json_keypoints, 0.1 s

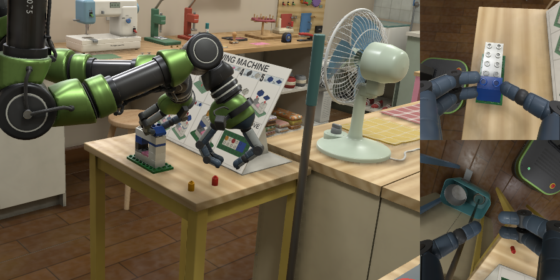R 400 -359 907, -1 1 -100, -59 81 1, 22, tips 0 -20 130, 12 19 130, -12 19 130. L 461 -16 882, -7 61 -79, 100 2 -7, 25, tips 0 21 128, 12 -21 130, -12 -21 130. Base. Camera -342 -1149 1323, 62 72 -32, 77 -64 6
{"right": {"points": [400.3, -359.6, 1027.0, 411.8, -375.7, 906.8, 387.3, -341.8, 907.2], "thumb": [0.0, -19.9, 129.7], "index": [11.5, 19.0, 130.5], "middle": [-11.5, 19.1, 130.4]}, "left": {"points": [469.2, -89.7, 976.3, 483.2, -15.6, 880.3, 438.5, -16.6, 883.5], "thumb": [0.0, 20.8, 128.4], "index": [11.5, -20.8, 130.4], "middle": [-11.5, -21.4, 130.5]}, "base": [0.0, 0.0, 0.000]}

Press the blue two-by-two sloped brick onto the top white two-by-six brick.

{"right": {"points": [400.6, -359.5, 1026.8, 412.1, -375.6, 906.6, 387.6, -341.7, 907.0], "thumb": [0.0, -20.1, 129.8], "index": [11.5, 19.3, 130.6], "middle": [-11.5, 19.3, 130.6]}, "left": {"points": [468.3, -89.6, 970.3, 475.0, -15.7, 874.8, 445.0, -16.4, 876.9], "thumb": [0.0, 6.9, 121.5], "index": [11.5, -6.4, 122.2], "middle": [-11.5, -7.3, 123.7]}, "base": [0.2, 0.1, 0.000]}
